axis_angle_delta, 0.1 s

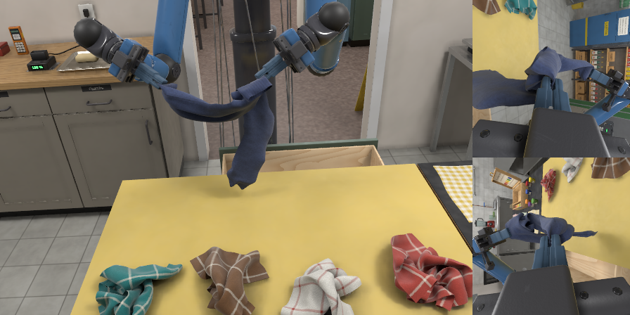R 527 -240 1155, 41 78 -47, 22 -59 -78, 3. L 530 9 1155, 35 -81 -47, -20 -56 81, 4. Base. Camera 1493 -18 1547, -84 -4 -54, -1 100 -7

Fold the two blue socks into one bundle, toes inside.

right position: 0.0 0.0 0.0; rotation: 0.68 -0.65 0.35 0.1; gripper: 0.0
left position: 0.0 0.2 0.0; gripper: 0.6
base: 0.0 0.0 0.0
